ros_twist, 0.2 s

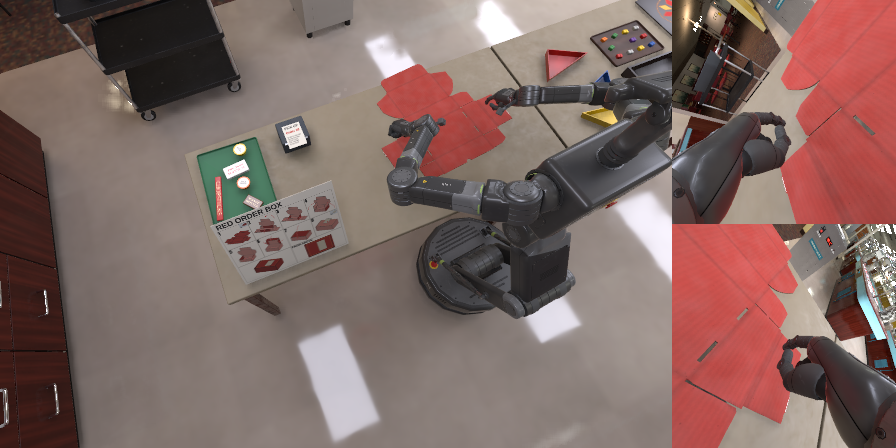R 458 -227 46, -7 -22 -97, 100 -2 -7, 0, tips 33 78 95, 29 110 121, 5 40 64, -10 37 58, -22 38 55. L 540 229 46, 0 24 -97, -100 0 0, 0, tips 32 -78 94, 29 -110 122, 6 -40 64, -10 -38 59, -22 -38 54. Base. Camera -109 812 1309, 32 -14 -94, -46 -89 -3

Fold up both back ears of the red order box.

right_twist: {linear: {x: 0.232, y: 0.001, z: 0.000}, angular: {x: -0.08, y: -0.18, z: 0.07}}
right_gripper: {position: 0.000}
right_thumb: {thumb_x: 0.000, thumb_y: 0.000, thumb_z: 0.000}
right_index: {index_x: 0.000, index_y: 0.000, index_z: 0.000}
right_middle: {middle_x: 0.000, middle_y: 0.000, middle_z: 0.000}
right_ring: {ring_x: 0.000, ring_y: 0.000, ring_z: 0.000}
right_little: {little_x: 0.000, little_y: 0.000, little_z: 0.000}
left_twist: {linear: {x: -0.002, y: 0.001, z: 0.001}, angular: {x: 0.00, y: 0.00, z: 0.00}}
left_gripper: {position: 0.000}
left_thumb: {thumb_x: 0.000, thumb_y: 0.000, thumb_z: 0.000}
left_index: {index_x: 0.000, index_y: 0.000, index_z: 0.000}
left_middle: {middle_x: 0.000, middle_y: 0.000, middle_z: 0.000}
left_ring: {ring_x: 0.000, ring_y: 0.000, ring_z: 0.000}
left_little: {little_x: 0.000, little_y: 0.000, little_z: 0.000}
cmd_vel: {linear: {x: 0.000, y: 0.000}, angular: {z: 0.00}}
